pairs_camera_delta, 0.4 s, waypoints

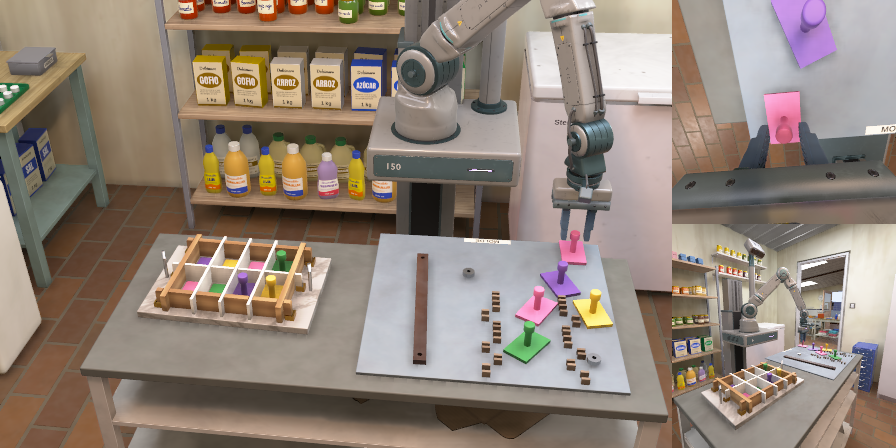R 500 20 1708, 3 84 54, -99 -5 13, 35. Base. Camera 1009, -3 -84 -54

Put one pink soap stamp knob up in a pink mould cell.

position x=+0 y=+1 z=+0 rotation rx=-0.1 ry=+0.0 rz=+0.0 grip=-35 | base forward=+0 left=+0 turn_left=+0.0
